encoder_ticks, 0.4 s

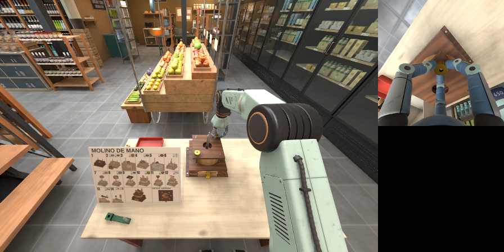R joints -4 36 68 -1 65 168, 590 40 176, 0 0 -100, -96 -28 0, 22, tips 0 -18 145, 16 10 146, -18 8 146. Torso joints 222. Base. Head 0 41. Camera 59 210 717, 75 0 -66, 0 -100 0
2005,2463,2823,2042,2793,3956,22,0,-18,145,16,10,146,-18,8,146,222,0,0,2048,2047,2519

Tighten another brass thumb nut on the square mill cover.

2003,2462,2822,2041,2795,3950,26,0,-22,145,19,11,146,-20,10,146,222,0,0,2048,2047,2519
